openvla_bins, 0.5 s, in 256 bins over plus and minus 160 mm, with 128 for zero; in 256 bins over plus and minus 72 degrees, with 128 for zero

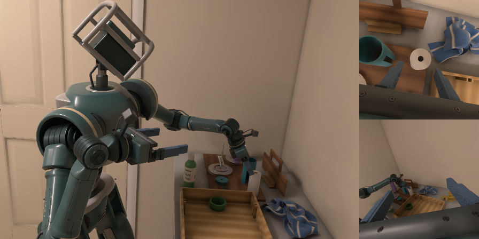R -29 52 901, 78 -8 62, 61 32 -73, 110. L 300 209 1528, 44 85 29, -2 34 -94, 64. Base. Camera 1619, 7 -94 -33

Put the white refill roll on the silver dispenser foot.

128 128 128 128 128 128 255 151 165 141 128 127 127 148 128 128 128
